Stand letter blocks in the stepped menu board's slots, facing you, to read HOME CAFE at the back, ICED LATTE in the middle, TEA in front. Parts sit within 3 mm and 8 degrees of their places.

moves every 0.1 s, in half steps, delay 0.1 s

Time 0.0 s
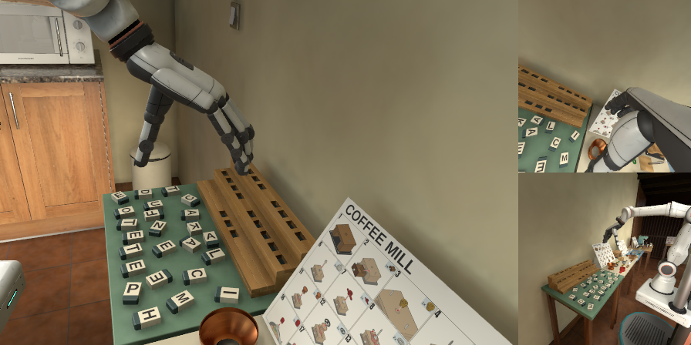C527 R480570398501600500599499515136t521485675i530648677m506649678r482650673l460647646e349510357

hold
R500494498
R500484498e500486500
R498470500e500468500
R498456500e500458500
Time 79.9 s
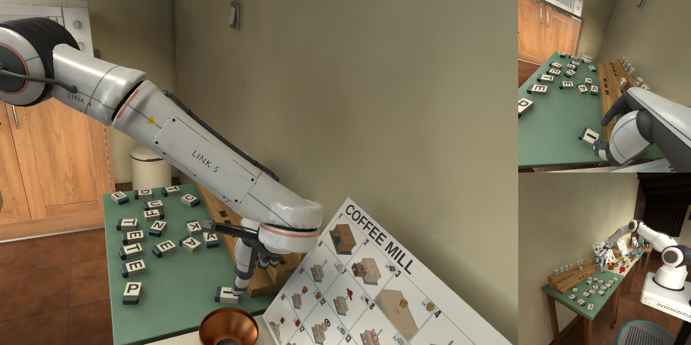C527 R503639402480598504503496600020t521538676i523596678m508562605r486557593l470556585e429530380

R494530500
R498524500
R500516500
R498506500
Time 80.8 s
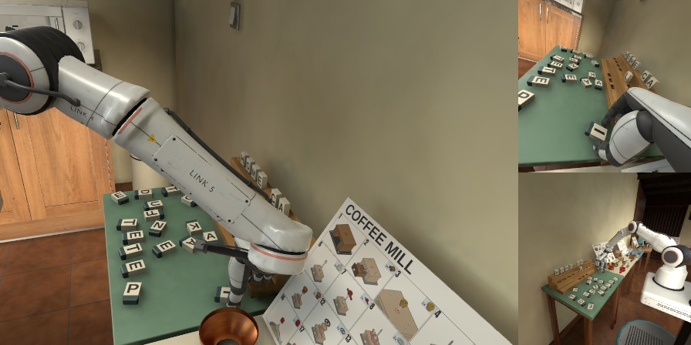C527 R501648402481598504504496600020t521538676i522596678m508562605r486557593l470556585e431533379

Rt500504500i500496500
Rt500503500i500496500
Rt500503500i500496500
Rt500503500i500495500
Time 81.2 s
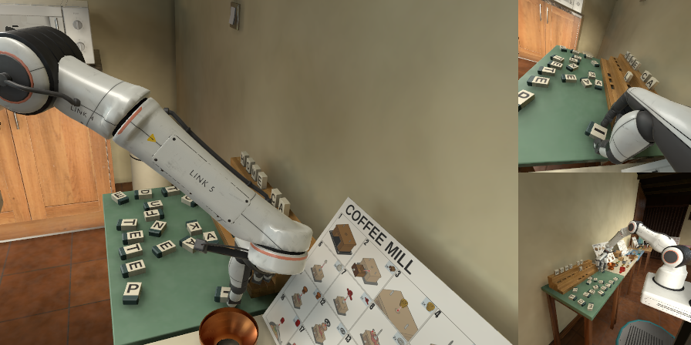C527 R501648402481598505504496600013t522543676i522592678m508562605r486557593l470556585e431533379

Rt500501499i500498499
Rt500505498i500495498m500500497r500501498l501500498
R498500500t500509497i500491497m501499495r500500496l501501496
Rm501500495r500500496
R498492504i501492498m500500495r500500496l501501496
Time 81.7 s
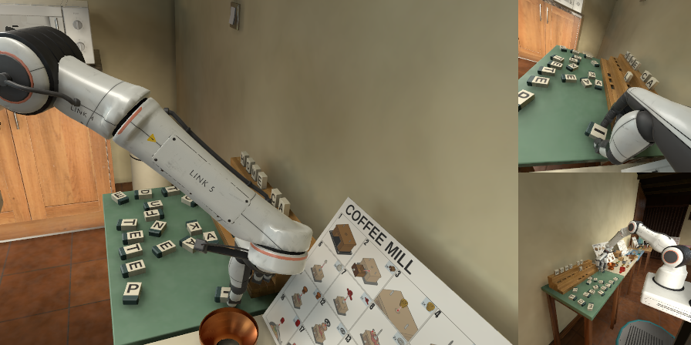C527 R501648402481598505504496600011t521543676i522590678m509562603r486557591l470556583e431533379

R496478510500498496500m500500495r500500496l501501497
R493466526500498490500r500500496l501501497
R488458546503496482500m500500496r499501496l500500497
R481454569505494472500m500500496r499501496l500500497
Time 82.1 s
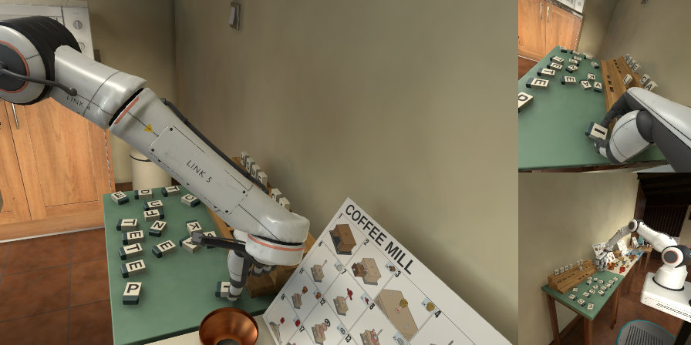C527 R501644405484599505503496600011t521543676i522590678m509562597r486557586l470557578e429528381

R477452589507492462500m500500496r500501496l500501497
R472454605508490458500m500500496r500501497l500501497
R470462607508490460500
R472466609509492462500m500501497r499502498l500501498
